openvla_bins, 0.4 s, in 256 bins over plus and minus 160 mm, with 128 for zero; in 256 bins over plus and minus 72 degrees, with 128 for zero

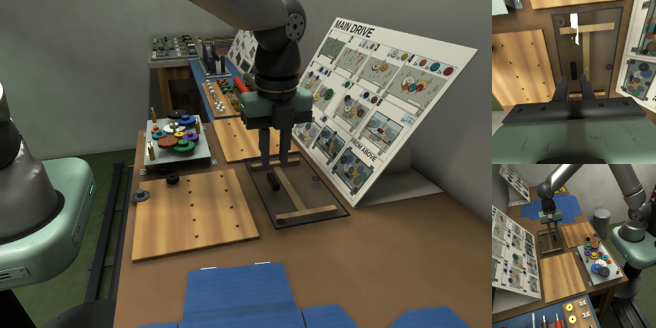R 51 -11 555, 2 85 53, 97 -14 19, 24. Base. Camera 362, -2 -85 -53

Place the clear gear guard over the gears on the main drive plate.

129 136 133 128 128 128 55 128 128 128
